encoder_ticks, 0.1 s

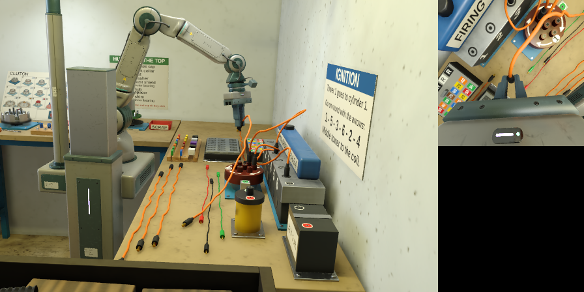R joints 91 14 13 106 -15 54 57, 107 -476 199, -13 -15 -98, -78 62 1, 14. Torso joints 500. Base. Camera -1422 -523 512, 96 8 -26, 9 -99 4
3085,2208,2191,3255,1883,2662,2700,14,500,0,0,2048

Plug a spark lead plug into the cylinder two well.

3080,2224,2189,3241,1797,2600,2695,0,499,0,0,2048
